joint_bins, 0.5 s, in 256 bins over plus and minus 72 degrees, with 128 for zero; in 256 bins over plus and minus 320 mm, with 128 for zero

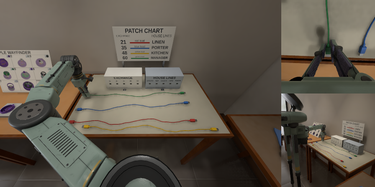R joints -66 96 93 59 -96 -91 -87, 759 387 34, 0 0 -100, -100 -5 0, 15. Torso joints 618. Base. Head 0 45. Camera 238 0 550, 71 0 -70, 0 -100 0

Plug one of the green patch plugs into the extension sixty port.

128 135 121 150 122 122 145 0 128 128 128 128 128 128
